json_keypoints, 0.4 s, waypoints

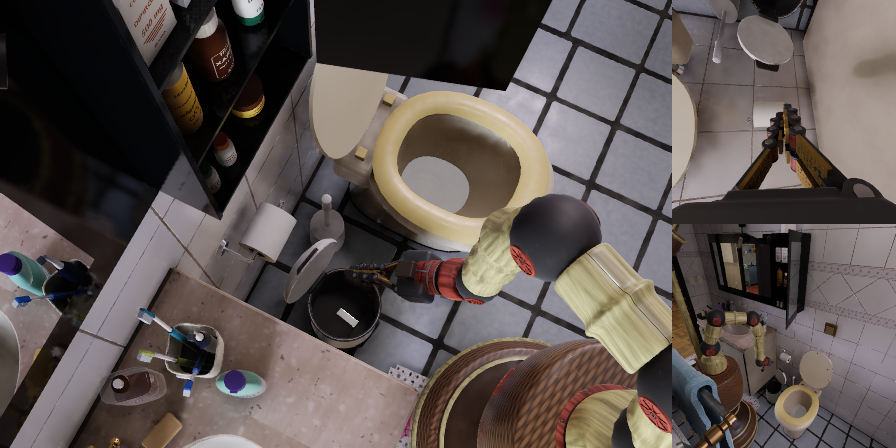R 548 2 626, 70 34 -63, -42 91 3, 0. Camera 397 267 2135, 16 -20 -97, -78 -63 0
{"arm": {"points": [464.4, -39.2, 701.8, 552.2, -7.5, 625.6, 543.8, 10.6, 626.2]}}

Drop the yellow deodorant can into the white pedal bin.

{"arm": {"points": [460.4, -41.2, 826.3, 551.6, -5.6, 756.1, 542.5, 13.2, 757.0]}}
